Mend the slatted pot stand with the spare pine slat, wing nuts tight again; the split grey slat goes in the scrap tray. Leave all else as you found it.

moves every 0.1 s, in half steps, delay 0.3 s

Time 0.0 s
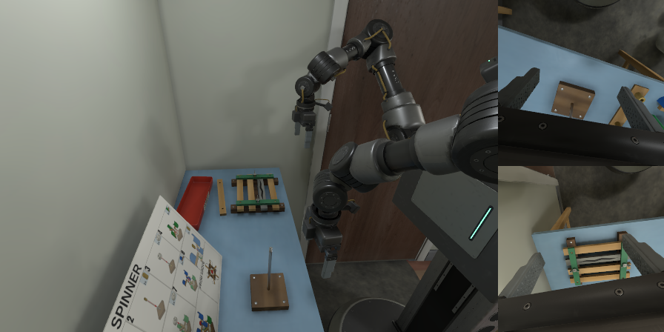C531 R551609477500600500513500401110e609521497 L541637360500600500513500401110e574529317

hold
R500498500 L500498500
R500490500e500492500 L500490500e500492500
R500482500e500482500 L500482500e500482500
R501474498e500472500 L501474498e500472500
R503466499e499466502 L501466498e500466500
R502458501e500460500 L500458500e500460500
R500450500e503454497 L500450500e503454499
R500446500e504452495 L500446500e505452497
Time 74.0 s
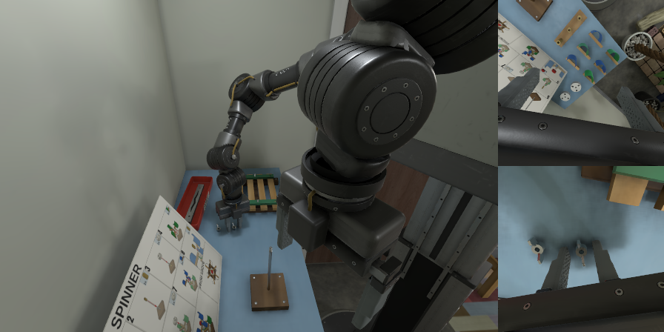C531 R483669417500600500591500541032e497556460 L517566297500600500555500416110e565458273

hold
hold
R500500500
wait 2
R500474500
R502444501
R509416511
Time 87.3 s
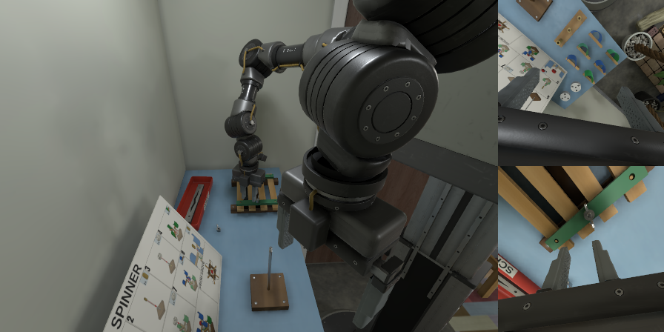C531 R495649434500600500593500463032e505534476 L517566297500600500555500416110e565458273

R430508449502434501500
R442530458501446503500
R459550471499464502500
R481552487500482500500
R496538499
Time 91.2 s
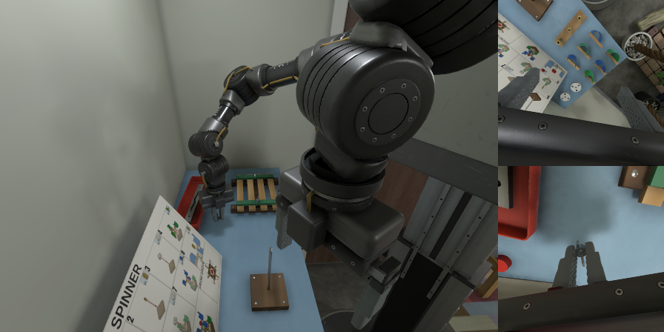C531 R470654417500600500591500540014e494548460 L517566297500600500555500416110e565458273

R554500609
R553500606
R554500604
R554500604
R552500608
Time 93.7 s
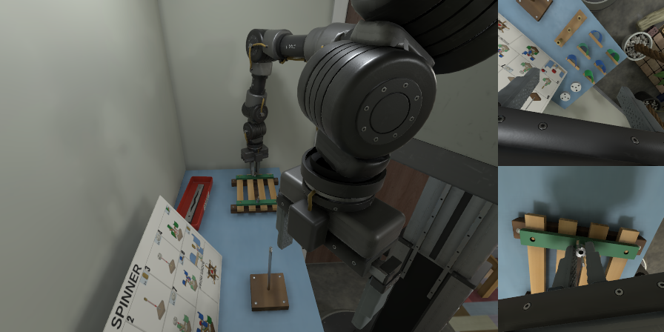C531 R504655487500600500591499540014e512523482 L517566297500600500554500416110e565458273

hold
hold
R501500498500500500528
hold
hold
R500500500
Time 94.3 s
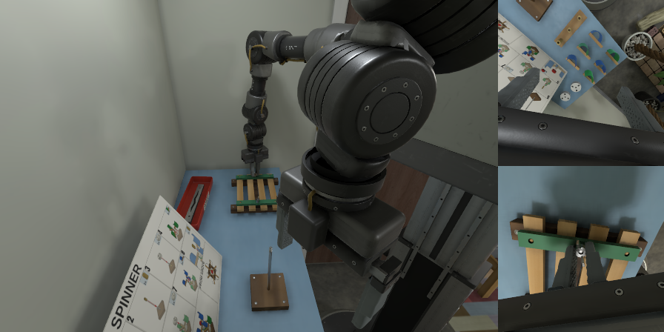C531 R505656487501600501591499540014e512524482 L517566297500600500554500416110e565458273

hold
hold
R503498505
R504494518
R510492533
R519494538
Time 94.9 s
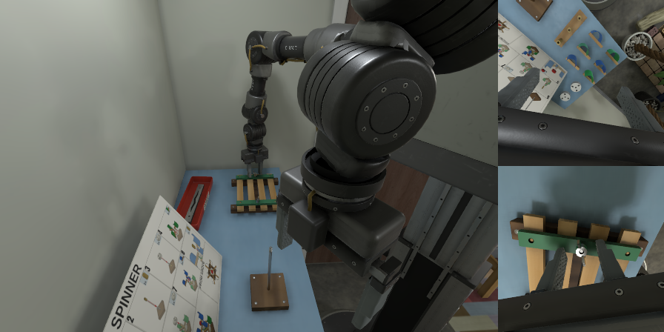C531 R504656486500600500591499540042e512524482 L517566297500600500555500416110e565458273

R530498531
R538500513
R545500492
R539500467500500500500
R528500448
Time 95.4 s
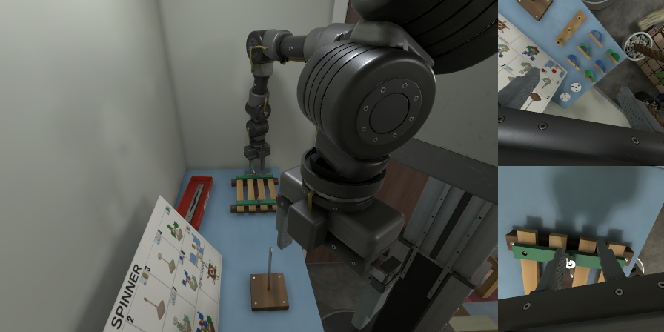C531 R508655493500600500591500541043e512523482 L517566297500600500555500416110e565458273

R498498451
R472498465
R455500489
R454500512
R461500533
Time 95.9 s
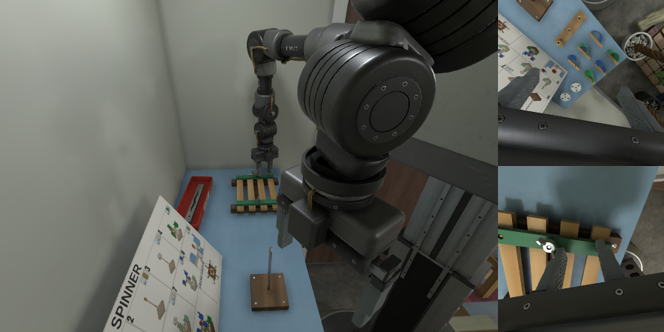C531 R515655486500600500592500540042e513523483 L517566297500600500554500416110e565458273

R480500548
R509500549
R533500532
R544500506
R546500484
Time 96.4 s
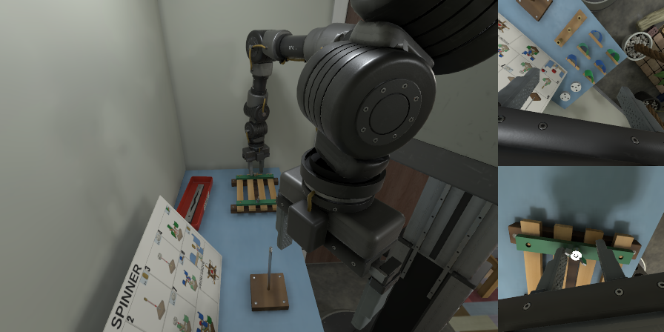C531 R506656491500600500591500540042e512524482 L517566297500600500555500416110e565458273

R538500462
R523500444
R491498453
R466498470
R457500496
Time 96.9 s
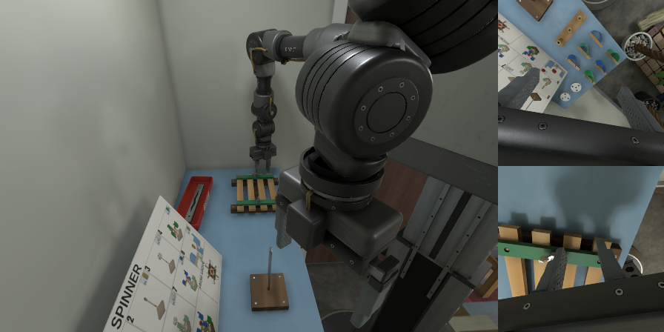C531 R514656491500600500592500540042e513523483 L517566297500600500555500416110e565458273

R456500519
R468500540
R483500551
R514500547
R537500527
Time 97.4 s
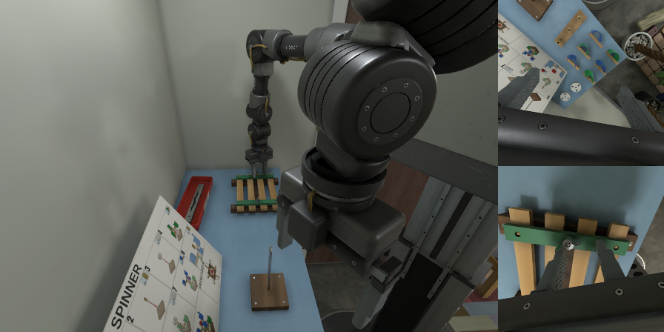C531 R507656487500600500591500540042e512523482 L517566297500600500554500416110e565458273

R544500500
R544500477
R532498456
R517498444
R485498455
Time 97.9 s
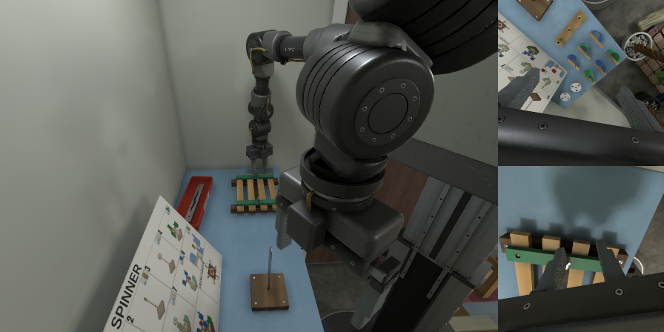C531 R511656494499600501592500540042e513524482 L517566297500600500555500416110e565458273

R464500475
R455502502
R459502527
R473500544
R489498551
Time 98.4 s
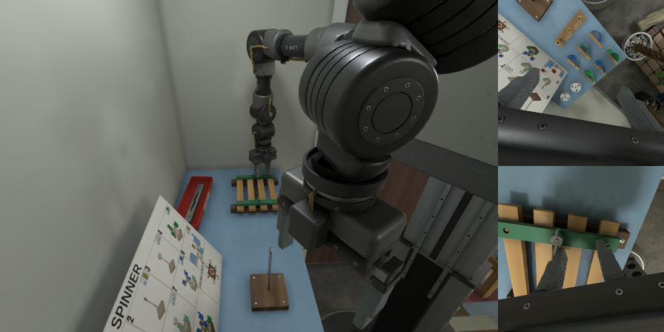C531 R511656484500600500592500540042e512523482 L517566297500600500554500416110e565458273

R518500542
R540500524
R546500494
R542500470
R527500452
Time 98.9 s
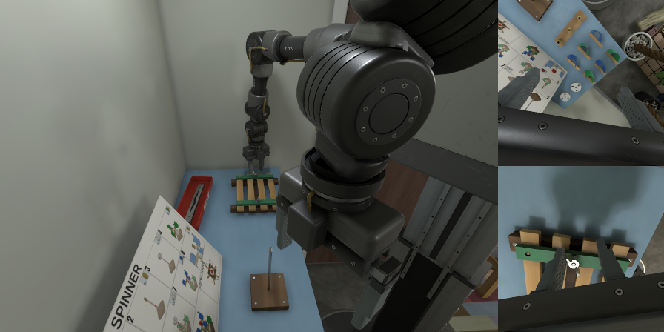C531 R507656493500600500591500541042e512524482 L517566297500600500555500416110e565458273

R510500446
R478498459
R461500478
R456500506
R464500532
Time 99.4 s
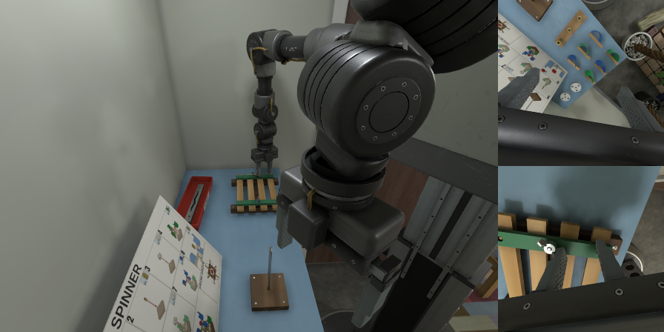C531 R514656485500600500592500540042e512523482 L517566297500600500554500416110e565458273

R478500546
R493500546
R501500528
R499498508
R494498492
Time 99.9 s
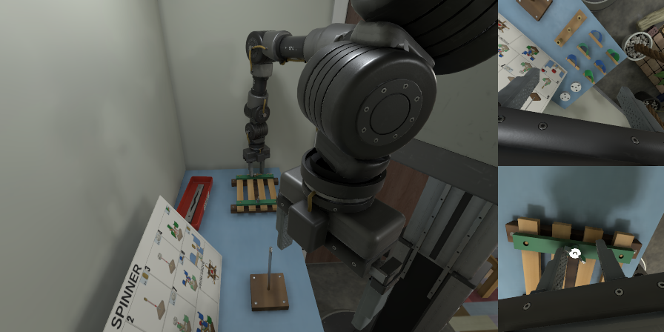C531 R506656491500600500591500540042e512524482 L517566297500600500555500416110e565458273

R490500480500500500496
R492502468
R496504467
R500504481
hold
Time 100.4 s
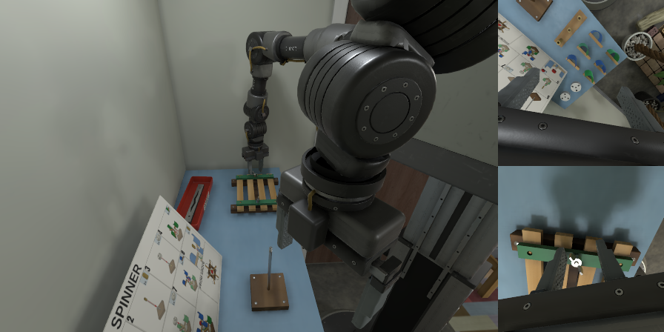C531 R505656491500600500591500540042e512524482 L517566297500600500555500416110e565458273

hold
R500498500500500500492
hold
R498500499500500500470
hold
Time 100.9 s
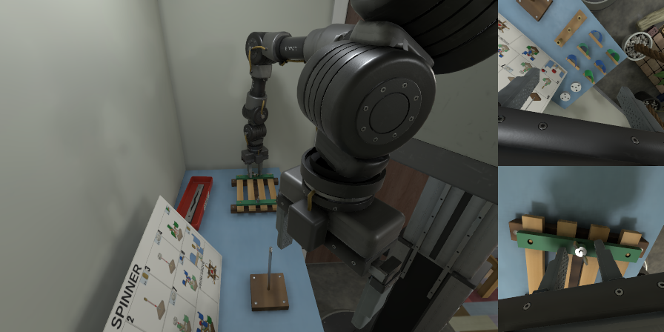C531 R505657487500600500591500540038e512525482 L517566297500600500554500416110e565458273

hold
hold
R499500497500510500500
R499500497500544500500
R499500497500576500500
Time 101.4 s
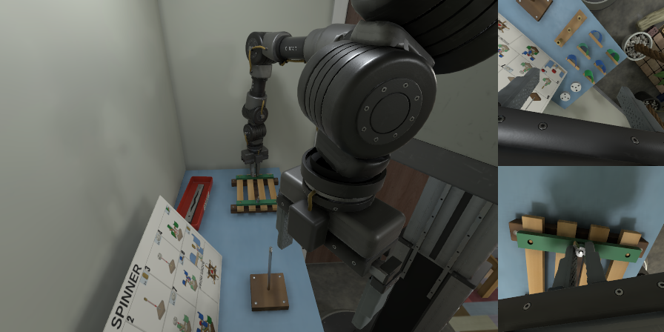C531 R505657487500600500591500540013e512525482 L517566297500600500554500416110e565458273

R500500500499586502500
R500500500501584503500
R500500500500578500500
R500500500500574500500
R500500500500570500500
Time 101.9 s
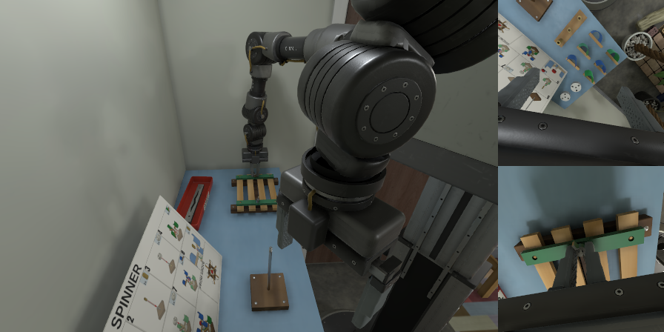C531 R504657487500600500599500489013e512525482 L517566297500600500554500416110e565458273

R500500500500558500500
R501500498500532500500
hold
hold
R501500498500502500519
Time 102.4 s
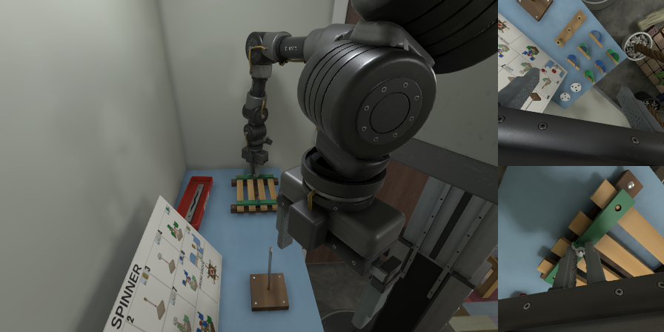C531 R504657487500600500578500437013e512525482 L517566297500600500555500416110e565458273

hold
hold
hold
R500498500500500500507
R502480501
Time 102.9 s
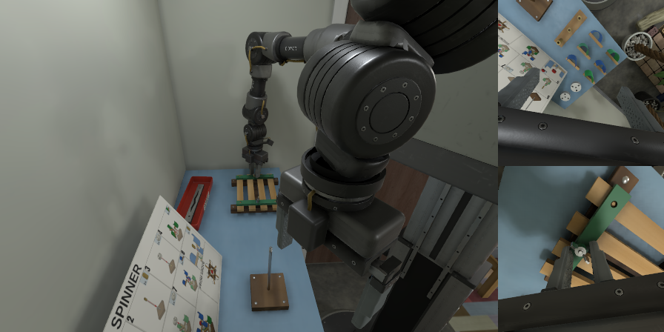C531 R504657486500600500575500433032e512525482 L517566297500600500555500416110e565458273

R504454501
R516432501
R532418500500500500511
R542414499
R544416500
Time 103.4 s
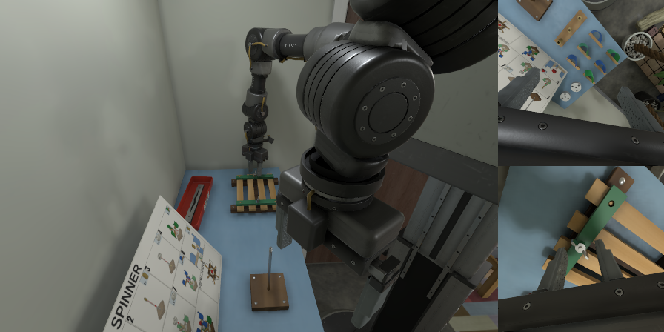C531 R505653487500600500574500433039e512520482 L517566297500600500555500416110e565458273

R540426501
R530444499
R517466499
hold
R502498501
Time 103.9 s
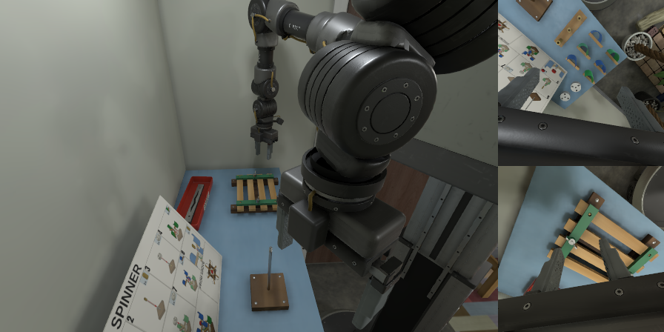C531 R515629487500600501574501433050e515496480 L517566297500600500555500416110e565458273

hold
hold
hold
hold
hold
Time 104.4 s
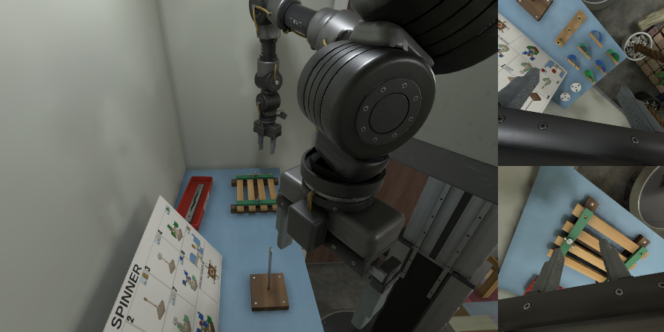C531 R517626487500600500574500433050e515494480 L517566297500600500554500416110e565458273

hold
hold
hold
hold
hold
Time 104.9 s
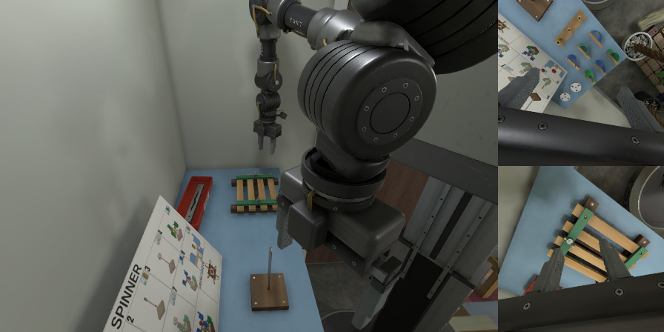C531 R517626487500600500574500433050e515494480 L517566297500600500555500416110e565458273

hold
hold
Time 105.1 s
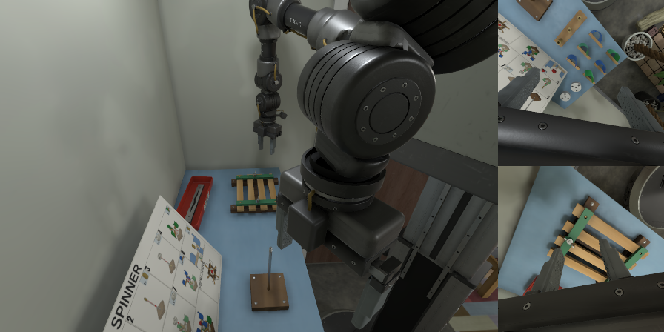C531 R517627487500600500574500433050e515494480 L517566297500600500555500416110e565458273

R500500500
done
